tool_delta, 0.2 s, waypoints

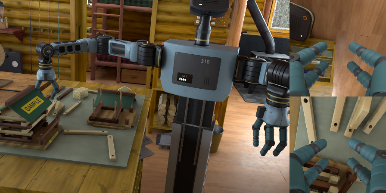R -431 502 1318, 1 100 0, 96 -1 28, 32, tips 19 -24 131, 19 24 131, -19 24 131, -19 -24 131. L 386 393 748, 0 100 0, 5 0 -100, 32, tips 19 24 131, 19 -24 131, -19 -24 131, -19 24 131. Base. Camera 629, 3 34 94, 100 -8 0

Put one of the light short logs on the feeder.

R523452522501500502501t500500500i500500500m500500500r500500500 L500500500500500500499t500500500i500500499m500500500r500499499 B500500500
